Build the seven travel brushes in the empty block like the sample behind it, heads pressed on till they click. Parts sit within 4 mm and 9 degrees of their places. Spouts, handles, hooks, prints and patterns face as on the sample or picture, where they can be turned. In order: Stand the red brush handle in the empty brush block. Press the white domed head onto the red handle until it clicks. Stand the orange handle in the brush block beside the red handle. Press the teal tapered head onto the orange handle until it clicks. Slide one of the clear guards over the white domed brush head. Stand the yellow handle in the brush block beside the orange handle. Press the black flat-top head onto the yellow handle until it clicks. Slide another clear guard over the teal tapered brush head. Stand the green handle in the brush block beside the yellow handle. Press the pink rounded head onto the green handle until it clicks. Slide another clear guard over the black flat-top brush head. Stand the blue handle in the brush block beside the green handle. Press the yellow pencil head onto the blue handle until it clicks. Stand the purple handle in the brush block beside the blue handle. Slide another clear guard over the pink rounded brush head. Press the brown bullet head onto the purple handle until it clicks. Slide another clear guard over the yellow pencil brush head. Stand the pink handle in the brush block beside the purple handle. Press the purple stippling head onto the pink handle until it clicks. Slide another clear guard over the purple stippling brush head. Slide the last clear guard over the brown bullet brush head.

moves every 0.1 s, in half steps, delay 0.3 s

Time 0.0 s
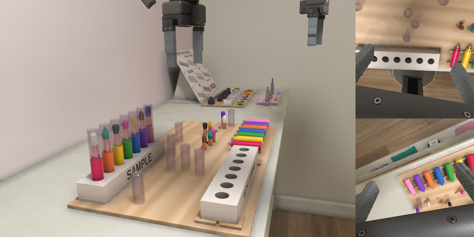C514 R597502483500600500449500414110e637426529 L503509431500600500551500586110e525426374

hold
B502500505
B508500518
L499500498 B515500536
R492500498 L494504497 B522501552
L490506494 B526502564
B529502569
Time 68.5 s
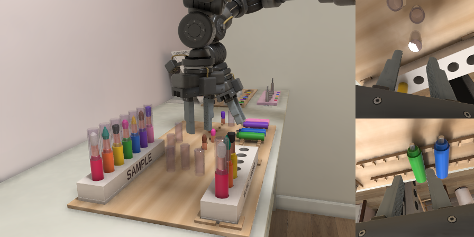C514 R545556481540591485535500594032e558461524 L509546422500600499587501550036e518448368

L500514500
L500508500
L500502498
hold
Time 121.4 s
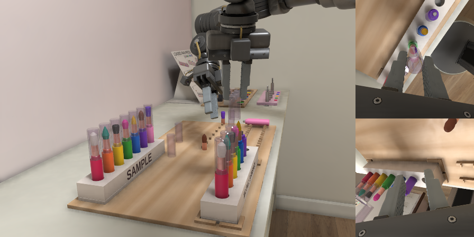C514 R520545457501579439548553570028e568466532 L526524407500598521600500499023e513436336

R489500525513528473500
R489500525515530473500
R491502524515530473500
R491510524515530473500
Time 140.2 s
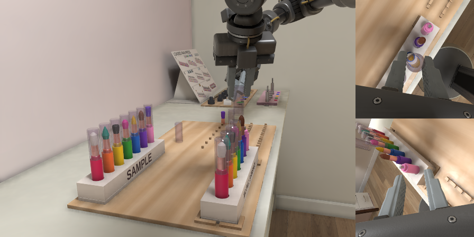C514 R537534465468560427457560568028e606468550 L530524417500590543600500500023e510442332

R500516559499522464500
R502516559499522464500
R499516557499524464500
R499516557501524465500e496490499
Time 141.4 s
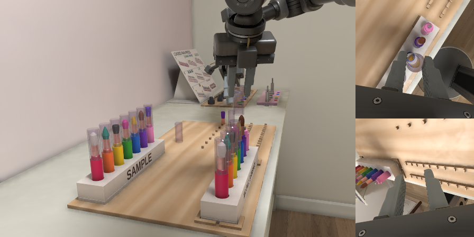C514 R537543499485575436537564567028e606464551 L530524417500590543600500500023e510442332

R501516557506528468500
R501514557508528468500
R502514559508528468500
R500514559508528470500
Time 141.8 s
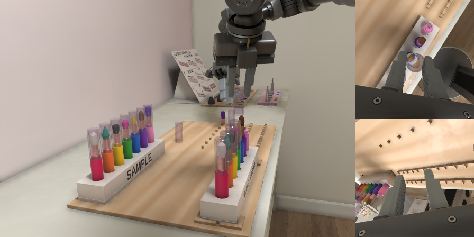C514 R537546510491580440561552560028e603464550 L530524417500591543600500500023e510442332

R502516559508528470500
R501516557509528472500
R501516557509530472500
R499516557511530471500
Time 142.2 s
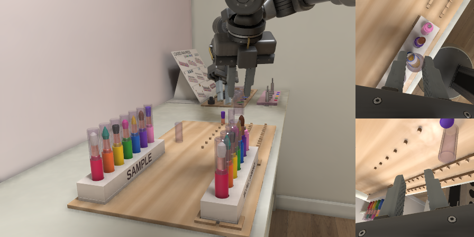C514 R537549521497583445581534548028e597463548 L530524417500590543600500500023e510442332

R501514555511530471500
R499514547511528473500
R501516535510526478500
R500516522507516484500
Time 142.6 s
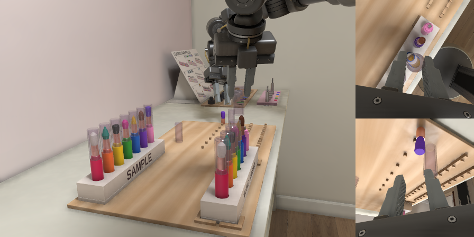C514 R538552533503586450594515531028e589464545 L530524417500591543600500500023e510442332

R502516510505508493500
R500514502502502498500
R502514500
R500512500
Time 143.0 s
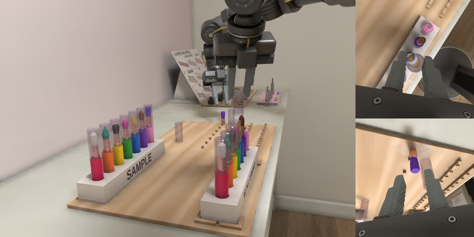C514 R538555539508588453598501518028e582465541 L530524417500591543600500500023e510442332

R500512500
R498508500
R500504500
hold
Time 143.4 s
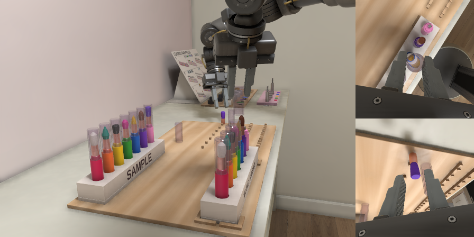C514 R538557539508588454599500517028e580467541 L530524417500591543600500500023e510442332

hold
R501508496 L500502500
R503520493 L500508500
R504542487 L500522500
R502554481 L502536500
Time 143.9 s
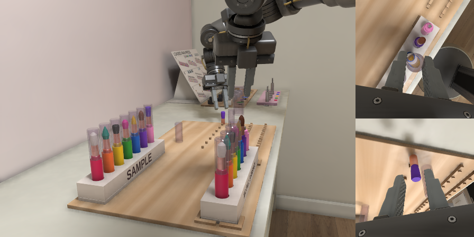C514 R538558539508588454599500517028e580468540 L530524417500590543600500500023e510442332

R502550481 L500550500
R502534487500500500472 L500556500
R501516496 L500556500
L502546500
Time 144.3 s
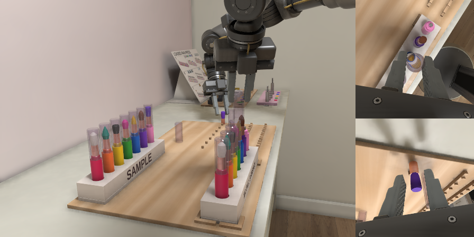C514 R538565537508588454599500517028e580472540 L530528417500591542600500500023e510446333

L502534500
L500522500
L500514498
R500498500 L500512498500502500510
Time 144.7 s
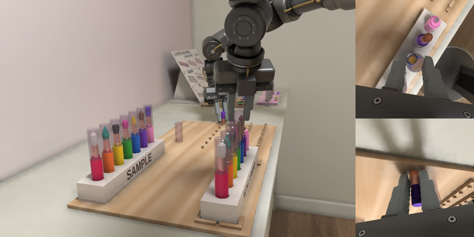C514 R538570536508588454599500517014e580475540 L530538417500591542600500500023e509455334

R500494500
R498484498
R498458492500498500500e513466512
R499432484500496500500
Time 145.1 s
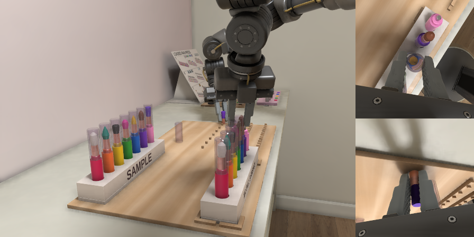C514 R539569536508588454599500517013e580475540 L530541417500590543600500500023e508457334

R502412461500492500500 L502492500
R502404436500488500500 L502482498
R499410414500486500500 L499458496e504458497
R499424402500486500500e513450504 L494432489
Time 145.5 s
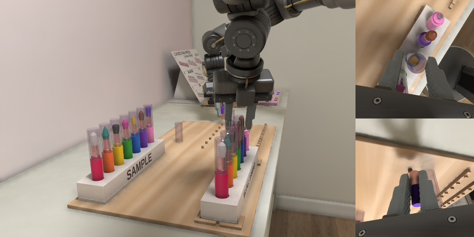C514 R538563534509588454598500518013e582469542 L530542417501590543600500499033e508458334

R500448390498484498500e495464495 L484410473
R501468382498484498500e484480493 L473400455500500500540
R500488380500484498500e471500485 L462406432500500500540
R498496380500484500500e464500481 L454414422500500500540
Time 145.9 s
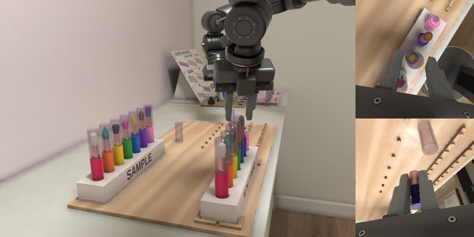C514 R538546520512589455597500526013e587460544 L530535417500590543600500499033e509451333

R497500382498484500500 L453440420500500500540
R499502382498484500500 L456464425498500498540
R499500382498484500500 L469484445500500498537
R497500382500484500500 L479494467500500500500
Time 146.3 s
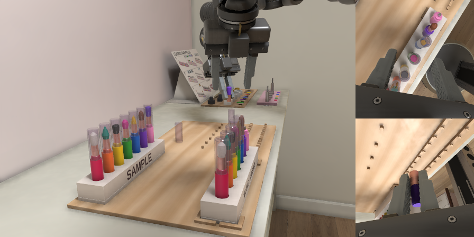C514 R538542497517589457593500537013e582457542 L523517405500590543600500499059e512437317

R499500382500484500500
R499500384500484500500
R499498384498484500500e431504438
R499500384498484500500e429500431
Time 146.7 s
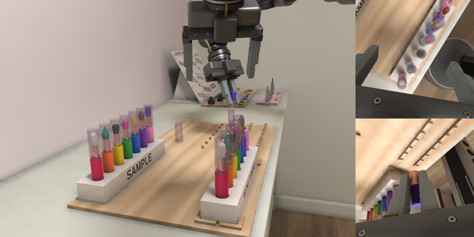C514 R538542474522588459588500547013e572459535 L517512394501590543600499499106e516436304

R498498390498484500500
R498500400500484500500 L500500498
R500500427500486500500
R499500455500490500500
